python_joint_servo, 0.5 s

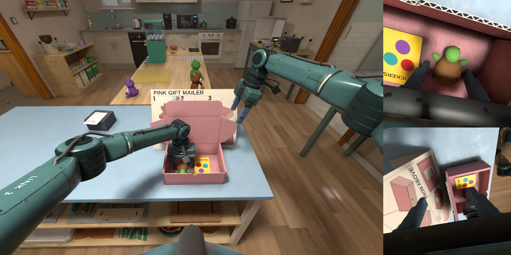R joints 94 23 -94 47 107 -86 -67, 623 -179 245, 0 24 -97, -100 -1 0, 83. L joints 70 7 -92 53 79 -75 50, 539 39 20, -3 -2 -100, -4 100 -2, 66. Torso joints 444. Base. Head 0 39. Camera 115 0 584, 78 0 -63, 0 -100 0
right.servo_j([1.646, 0.407, -1.639, 0.829, 1.871, -1.494, -1.171])
right.gripper.move(0.083)
left.servo_j([1.220, 0.119, -1.610, 0.929, 1.370, -1.308, 0.879])
left.gripper.move(0.066)
torso.move(0.444)
base.move(0.000, 0.000, 0.000)
head.move(-0.001, 0.679)

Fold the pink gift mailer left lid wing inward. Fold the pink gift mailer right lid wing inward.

left.servo_j([1.351, 0.228, -1.555, 1.142, 1.421, -1.431, 0.902])
